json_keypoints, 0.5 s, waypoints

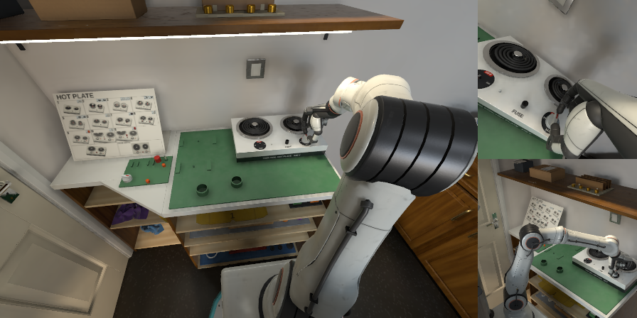R 628 -239 106, -4 0 -100, 100 -3 -4, 14, tips 24 41 155, 25 90 157, 9 64 89, -15 60 79, -31 59 72. Base. Head -7 46. Camera 21 146 631, 69 -8 -72, -12 -99 0
{"arm": {"points": [632.4, -238.7, 226.1, 610.7, -238.2, 106.9, 644.8, -239.1, 105.6], "thumb": [24.4, 41.2, 154.8], "index": [25.1, 89.7, 156.8], "middle": [9.2, 63.7, 88.7], "ring": [-14.6, 60.2, 79.3], "little": [-31.2, 59.3, 72.2]}, "base": [0.0, 0.0, 0.000], "head": [-0.120, 0.800]}

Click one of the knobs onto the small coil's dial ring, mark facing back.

{"arm": {"points": [632.1, -238.7, 219.8, 617.4, -238.5, 100.3, 637.3, -239.0, 99.5], "thumb": [27.4, 62.7, 145.3], "index": [28.4, 69.7, 147.2], "middle": [9.2, 63.1, 89.0], "ring": [-14.8, 60.9, 79.2], "little": [-30.5, 59.2, 72.1]}}
